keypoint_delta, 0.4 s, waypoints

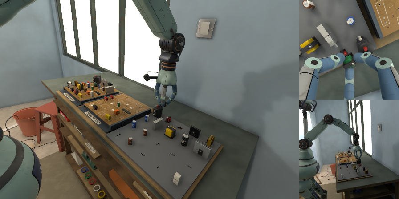R 89 277 584, 1 100 0, 24 0 97, 21, tips 0 -18 146, 16 9 146, -17 10 146. Base. Camera 1197, 4 42 91, 100 -9 0

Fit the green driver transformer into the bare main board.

R373501583503499514495499485t500504498i497498498m505496498 B500500500
